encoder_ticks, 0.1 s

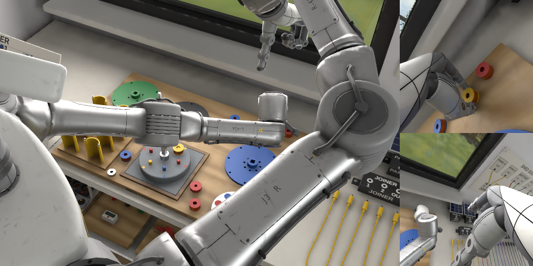R joints 102 26 -64 71 -114 88 -115, 677 97 473, 0 0 -100, 100 0 0, 71, tips 9 -10 133, 17 108 136, 7 47 81, -11 43 72. L joints 58 7 -44 22 5 -57 60, 833 236 34, -8 25 -97, -92 -40 -2, 14, tips 15 -30 134, 16 -71 135, 7 -48 68, -11 -47 60. Torso joints 826. Camera 39 -471 1086, 42 56 -72, 80 -60 0
3203,2344,1314,2861,748,3053,739,71,9,-10,133,17,108,136,7,47,81,-11,43,72,2708,2127,1550,2300,2100,1395,2732,14,15,-30,134,16,-71,135,7,-48,68,-11,-47,60,826

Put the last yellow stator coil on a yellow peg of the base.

3204,2344,1314,2861,748,3054,739,72,9,-10,133,17,112,134,6,47,81,-10,43,72,2697,2138,1562,2342,2090,1368,2728,0,17,-52,127,19,-50,128,7,-48,68,-11,-47,60,826
